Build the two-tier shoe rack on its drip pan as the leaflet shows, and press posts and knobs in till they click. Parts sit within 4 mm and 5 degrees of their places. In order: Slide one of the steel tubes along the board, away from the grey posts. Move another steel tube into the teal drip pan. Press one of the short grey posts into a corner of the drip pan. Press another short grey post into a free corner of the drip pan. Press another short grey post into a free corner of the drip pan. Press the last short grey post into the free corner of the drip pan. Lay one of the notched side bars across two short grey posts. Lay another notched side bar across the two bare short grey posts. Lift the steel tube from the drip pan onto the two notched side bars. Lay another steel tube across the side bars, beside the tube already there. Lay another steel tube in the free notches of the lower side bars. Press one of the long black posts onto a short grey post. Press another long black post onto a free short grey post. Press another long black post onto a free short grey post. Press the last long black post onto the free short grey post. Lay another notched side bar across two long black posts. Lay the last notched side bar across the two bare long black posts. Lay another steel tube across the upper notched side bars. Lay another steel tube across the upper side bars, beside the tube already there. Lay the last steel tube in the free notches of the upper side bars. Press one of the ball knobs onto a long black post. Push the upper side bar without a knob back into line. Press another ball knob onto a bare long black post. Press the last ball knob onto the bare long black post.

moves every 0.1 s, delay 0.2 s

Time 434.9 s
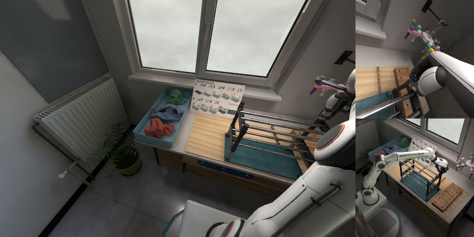C543 R691604366510600500586492551009t522552675i534582678m508584678r486562579l469560572e581546277

R500523499
R501516500
R501509500
R500504499
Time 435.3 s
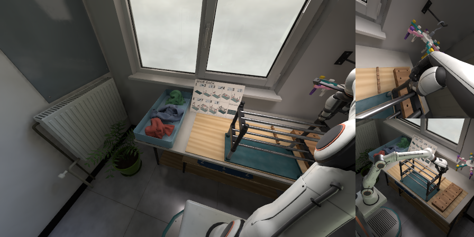C543 R691604366511599500585491551009t521553675i534582678m508584678r486562579l469560572e581546277

R500499499
R500498499
hold
hold
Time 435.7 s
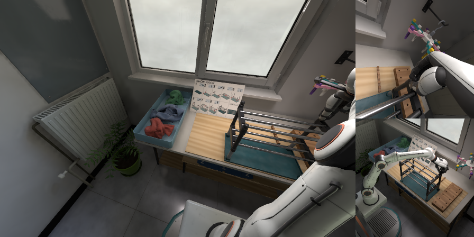C543 R690603366509600498586493551009t521552676i533581678m508584679r486562579l469560572e581547277

R500497499
R500496499
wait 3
R500497499t503523491i498489495m500488494
R500498499t499500500i500499500m500499500
Rt500499500i500501500m500501500
Rt500499500i499502500m500502500
Rt500499500i499503500m500503500
Rt500499500i500503500m500503500
